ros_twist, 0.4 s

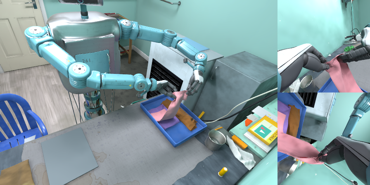R 519 306 264, 75 48 -45, -49 87 12, 0, tips 13 41 125, 23 48 125, 2 49 127. L 547 381 281, 8 -55 -83, -86 39 -34, 0, tips 15 -38 125, 21 -50 125, 4 -48 125. Base. Camera 945 -253 814, -62 46 -64, 53 84 9

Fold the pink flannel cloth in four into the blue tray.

right_twist: {linear: {x: 0.051, y: 0.004, z: -0.038}, angular: {x: 0.05, y: -0.05, z: -0.19}}
right_gripper: {position: 0.000}
right_thumb: {thumb_x: 0.000, thumb_y: 0.000, thumb_z: 0.000}
right_index: {index_x: 0.000, index_y: 0.000, index_z: 0.000}
right_middle: {middle_x: 0.000, middle_y: 0.000, middle_z: 0.000}
left_twist: {linear: {x: 0.039, y: 0.004, z: -0.048}, angular: {x: 0.00, y: 0.00, z: 0.00}}
left_gripper: {position: 0.000}
left_thumb: {thumb_x: 0.000, thumb_y: 0.000, thumb_z: 0.000}
left_index: {index_x: 0.000, index_y: 0.000, index_z: 0.000}
left_middle: {middle_x: 0.000, middle_y: 0.000, middle_z: 0.000}
cmd_vel: {linear: {x: 0.000, y: 0.000}, angular: {z: 0.000}}
